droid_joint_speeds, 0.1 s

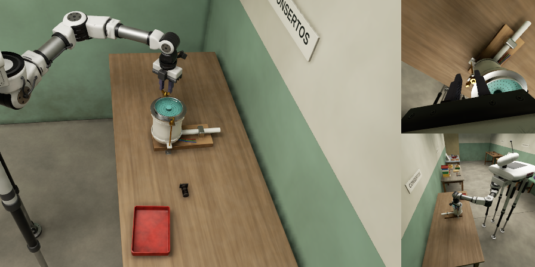R joints -38 99 88 88 81 93 -78, 797 -65 211, 0 1 -100, 46 -89 -1, 30. Torso joints 674. Base. Camera 182 -1041 1200, 45 52 -73, 83 -54 13

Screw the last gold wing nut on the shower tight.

[-0.04, 0.01, 0.01, 0.17, 0.01, -0.03, -0.23, 0.73, 0.000, 0.000, 0.000, 0.00]
